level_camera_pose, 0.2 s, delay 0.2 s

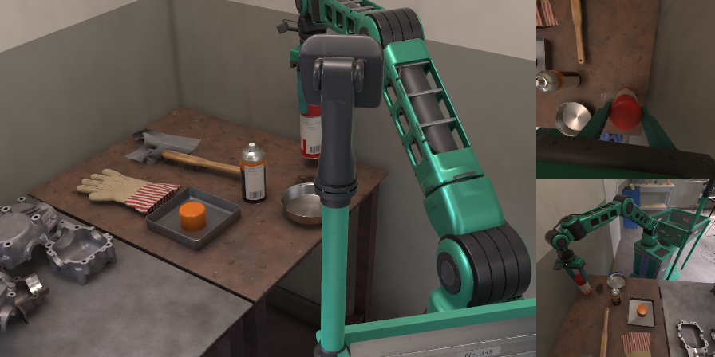R 92 786 1616, 0 100 0, 62 0 79, 65. Camera 977, -2 53 85, 100 3 0
R523696654500600500562500579065

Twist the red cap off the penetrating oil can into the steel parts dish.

R516689633501600502562498578056
